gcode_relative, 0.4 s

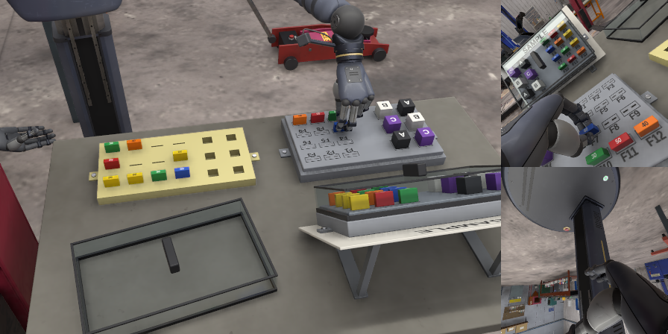R 60 -171 684, 5 98 20, -58 19 -80, 96, tips 15 -12 123, 21 106 124, 4 106 125, -13 107 122, -28 104 102. L 508 541 921, 4 -4 -100, -99 14 -5, 5, tips 15 -38 124, 23 -57 125, 6 -57 124, -10 -43 56, -22 -42 51. Base. Camera 1305 80 1666, -68 21 -70, 29 96 0

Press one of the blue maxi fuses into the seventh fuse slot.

T2 G91 G1 X-0.9 Y-17.3 Z27.8 A0.0 B0.0 C0.0 S12.0
T2 M100 (thumb) -1.2 14.9 3.6
T2 M100 (index) 1.1 -8.8 2.5
T2 M100 (middle) 0.6 -8.5 2.5
